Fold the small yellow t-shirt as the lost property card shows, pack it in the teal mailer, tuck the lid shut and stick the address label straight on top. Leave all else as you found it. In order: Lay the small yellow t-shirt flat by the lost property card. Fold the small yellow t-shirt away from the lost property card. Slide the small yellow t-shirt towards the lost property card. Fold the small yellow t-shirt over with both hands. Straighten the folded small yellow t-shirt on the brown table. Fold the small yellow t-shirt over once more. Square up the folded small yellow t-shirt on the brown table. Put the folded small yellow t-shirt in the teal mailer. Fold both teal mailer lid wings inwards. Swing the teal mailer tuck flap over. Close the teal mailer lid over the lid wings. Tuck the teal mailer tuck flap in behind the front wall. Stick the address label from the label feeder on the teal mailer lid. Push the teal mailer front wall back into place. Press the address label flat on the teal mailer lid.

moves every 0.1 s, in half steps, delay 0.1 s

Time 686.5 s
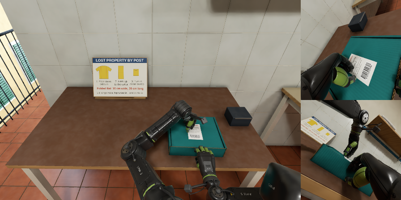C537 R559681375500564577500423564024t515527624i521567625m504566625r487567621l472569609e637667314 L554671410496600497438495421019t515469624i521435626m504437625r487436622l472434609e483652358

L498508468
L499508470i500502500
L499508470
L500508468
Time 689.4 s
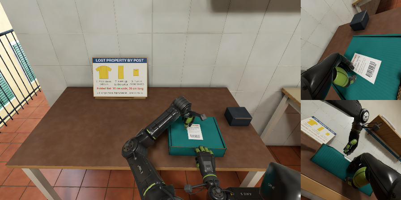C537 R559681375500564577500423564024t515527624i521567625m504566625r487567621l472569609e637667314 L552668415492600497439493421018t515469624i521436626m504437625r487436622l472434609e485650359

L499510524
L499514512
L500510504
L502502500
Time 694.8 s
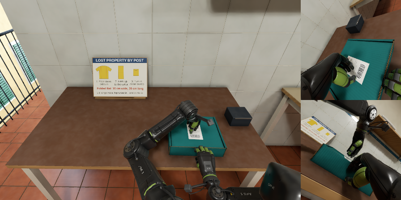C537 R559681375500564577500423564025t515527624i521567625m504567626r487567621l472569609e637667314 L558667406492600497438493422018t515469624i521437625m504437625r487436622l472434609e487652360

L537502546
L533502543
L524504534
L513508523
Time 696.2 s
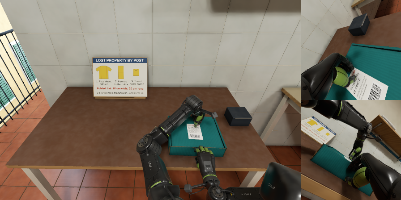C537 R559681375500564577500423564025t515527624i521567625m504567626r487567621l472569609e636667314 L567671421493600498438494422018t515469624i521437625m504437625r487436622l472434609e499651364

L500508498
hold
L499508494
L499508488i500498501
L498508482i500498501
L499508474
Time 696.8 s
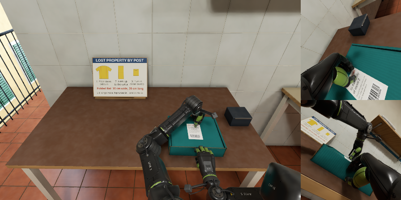C537 R559681375500564577500423564025t515527624i521567625m504567626r487567621l472569609e636667314 L567671420493600499438495422018t515469624i521437626m504437625r487436622l472434609e499652363

L499510470
L499510470
L499510470
L498508468i501501499
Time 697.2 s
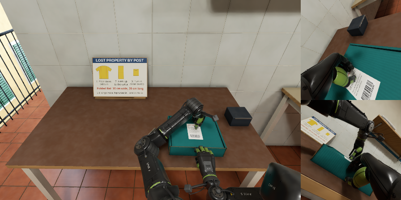C537 R559681375500564577500423564025t515527624i521567625m504567626r487567621l472569609e636667314 L567671416494600499438495422019t515469624i521435626m504437625r487436622l472434609e496653362

L498508468i501502499
L499508470
L497506470
L497506470i500501500
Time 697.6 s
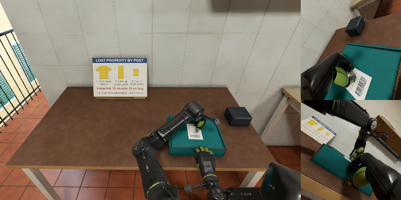C537 R559681375500564577500423564025t515527624i521567625m504567626r487567621l472569609e636667314 L567671411493600499438495422018t515469624i521436625m504437625r487436622l472434609e494654361

L499506470
L499508470
L499506470i500501500
L499506470
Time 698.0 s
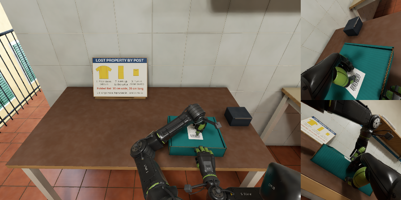C537 R559681375500564577500423564025t515527624i521567625m504567626r487567621l472569609e636667314 L567671405494600499438495422018t515469624i521437625m504437625r487436622l472434609e492655361

L499508470
L499508470
L499506470
L497508470i500500501
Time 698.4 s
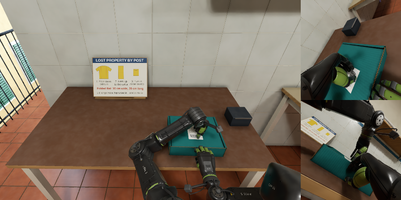C537 R559681375500564577500423564025t515527624i521567625m504567626r487567621l472569609e636667314 L566671399494600499438495422017t515469624i521437625m504437625r487436622l472434609e490656360

L497508470
L499508470
L499508472
L499508476
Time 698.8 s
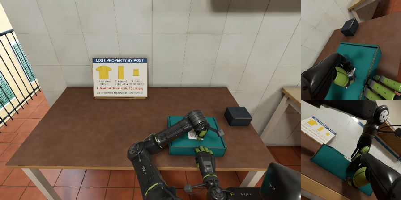C537 R559681375500564577500423564025t515527624i521567625m504567626r487567621l472569609e636667314 L566671394494600499438495421018t515469624i521437626m504437625r487436622l472434609e489656359

L498508484
L499506492
Li501500500
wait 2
R505494487l500501500 L499492494t500501500i501499499m500498500r500498500l500499500
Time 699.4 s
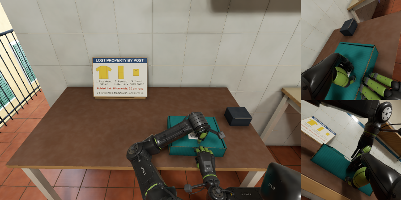C537 R559681375500564577500423564025t515527624i521567625m504567626r487567621l472569609e636667314 L566671392494600499438495421018t515469624i521437626m504437625r487436622l472434609e488657359

R509490475t500499500i500501500m500501500r500501500l500502500 L499474494t500504500i501496499m500496500r500496500l500497500
R512488466 L498456496i500496500l500497500
R518484466t500495500i500505500m500504500r500504500l500504500 L494450497500500500500t500506500i499494500m500495500r500495500l500494500
R529478469498498500500t500496500i500504500 L482454498501498494500t500505500i499495500m500495500r500495500l500495500
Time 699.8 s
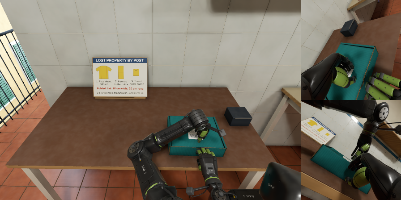C537 R561680371499564577500423564026t515526624i521567625m504567626r487568621l472570609e638667314 L565667391493600498438494422024t515472624i522434625m504434625r487433622l472432609e489654360

R538474478t500494500i500506500m500506500r500505500l501505500e542482493 L472460499503498488500t500505500i499495500m500495500r500495500l500494500
R551472484498498502500t500495500i500505500m500505500r500505500l501505500e553476490 L460466498504500485500t500506500i500494500m500494500r500494500l500494500
R561468489498496502500t500495500i500505500m500505500r500505500l500505500e566472482 L450470500504500485500t500506500i500495500m500495500r500495500l500495500
R570466492t500495500i500505500m500505499r500505500l500505500e574472474 L444474500502498486500t500508500i500493500m500493500r500493500l500493500
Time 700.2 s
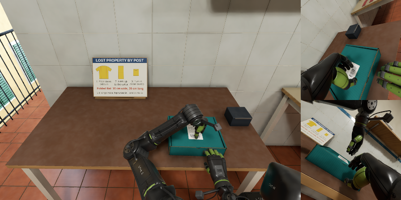C537 R569675366498565576500424565038t515520624i521573625m504573626r487573621l473575609e647664312 L560658391500600500438500421036t515478624i521427625m504428625r487427622l472425609e483652358

R574464496498498500500t500495500i500505500m500505499r500505500l500505500e575470467 L442474500502498486500t501505500
R572468496498498502500t500494500i500506500m500506500r500506500l500506500e572468464 L439476499504500485500t501508500i500492500m500492500r500492500l500492500
R568468498498496502500t500495500m500505500r500505500l500505500e568466460 L439478497504500485500t500505500i500496500m500495500r500495500l500496500
R564470499498496500500t500493500i500506500m500506500r500507500l501504500e564464459 L439478497505498487500t500508500i500492500m500492500r500492500l501495500
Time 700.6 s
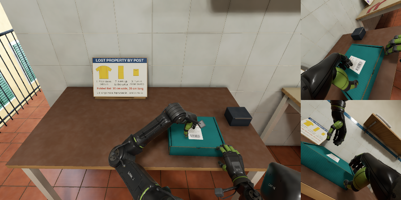C537 R584668365496566575499425567050t515515624i521580625m504579625r487580621l472582610e663658305 L548653392511599503439509421051t515486624i521420625m504420625r487420622l472417610e469651350

R560472497496496500500l500504500e558464457 L441480497507496489500t500504500i500496500m500496500r500496500l500497500
R558472498496496502500t500493500i500507500m500507500r500507500l500505499e553466454 L439482495509496489500t500508500i500492500m500493500r500493500l500493498
R556474498496496502500m500505500l500505499e547466454 L439484495509496491500t500505500i500496500m500496500r500496500l500496499e422430410
R544478497496498500500t500492500i500508500m500508500r501507500l500506498 L451486493507496493500t500508500i500493500m500492500r500492500l500493497e427380406
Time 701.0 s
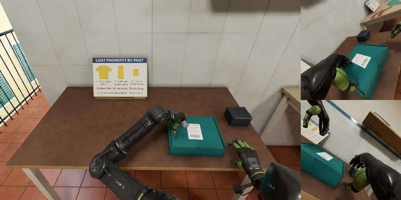C537 R595663365493568573498427568062t515508624i521585625m504585625r487586621l473588609e676650296 L536650392519598507442517420064t515492624i521414625m504413625r487413622l472411609e454645336

R536482498496498500500l500505498 L465488494506498495500i500495500
R530486499 L471486495506498495500m500496500e477344416
R532484500498498502500t500495500i500505500m500505500r500505500l500506498 L466486498505496493500t500505500i500495500m500495500r500495500l500496498e490398429
R540482502496496502500 L451486497507496491500l500498499e490446431
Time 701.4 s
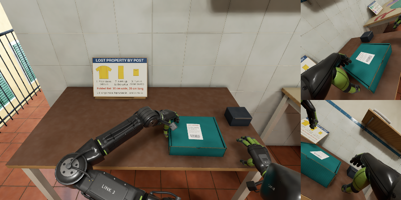C537 R605659365491570571497429570078t515500624i521594626m504593625r488594621l473592608e683645288 L526647391523596513444524421081t515501624i521406625m504405625r487405622l472404606e443616317

R551478502496496500500t500494500i500506500m500506500r500506500l499507497 L437486495509496491500t500506500i500494500m500494500r500494500l500496498
R555474502496496500500t500495500i500504500m500505500r500505500l499506497 L431484492509496489500i500496500
R555476502496496500500t500494499i500505499m500506500r500506500l499507497 L433486491509496489500t500505499i500495499m500494500r500494500l500496498
R549478503496498502500i500504499m500505500r500505500 L439490493507496491500
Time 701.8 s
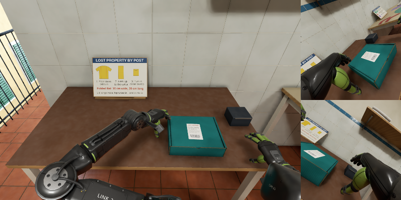C537 R614655366489572568495431572092t515493624i521601626m504600625r488600622l473598606e689639278 L513644390530593519449533421094t515508624i521399625m504399625r487399622l472400604e441608302

R541482503496498502500t501496499i500504499m500505500r500505500l500505497 L447494492506498495500t500504499i500496499m500496500r500496500l500497499
R532486502 L457494495506498495500l500498499
R525490503498498500500 L470496497i500499500l500498499
L486498498m500499500
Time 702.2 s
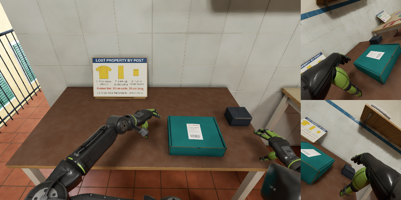C537 R623651367487574566495433574096t515488623i521606624m504606625r488607622l472604602e693635270 L501642389535590525453540422096t515512623i521394624m504395625r487393622l472397603e439611291

R506498499 L498498498500500500500
hold
R502500500
hold
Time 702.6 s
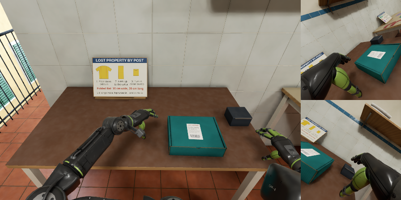C537 R624651367486574566494433574096t515488623i521606624m504606625r488607622l472604602e693634269 L500642388535590526453541422096t515512623i521394624m504394626r487393622l472395602e438612290

hold
R502502502 L502498500
hold
hold
R500500500 L502498500
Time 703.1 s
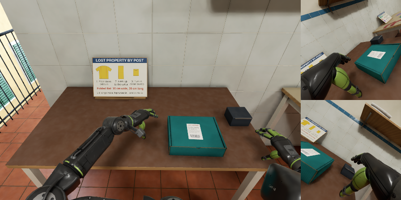C537 R624651367486574566494433574096t515488623i521606624m504606625r488607622l472604602e693635269 L500642389535590526453541422096t515512623i521394624m504394626r487393622l472395602e438612290

hold
hold
L502498500
hold
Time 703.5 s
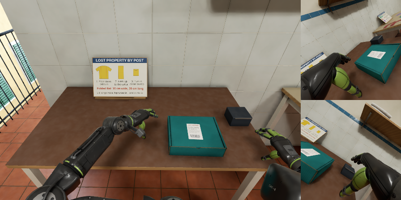C537 R624651367486574566494433574096t515488623i521606624m504606625r488607622l472604602e693635270 L500642389535590526453541422096t515512623i521394624m504394626r487393622l472395602e438612290

hold
hold
hold
hold
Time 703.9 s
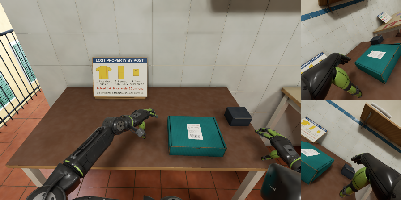C537 R624651367486574566494433574096t515488623i521606624m504606625r488607622l472604602e693635270 L500642389535590526453541422096t515512623i521394624m504394626r487393622l472395602e438612290

hold
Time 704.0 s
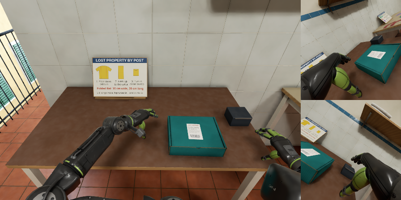C537 R624651367486574566494433574096t515488623i521606624m504606625r488607622l472604602e693635270 L500642389535590526453541422096t515512623i521394624m504394626r487393622l472395602e438612290

hold
hold
hold
hold
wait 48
done
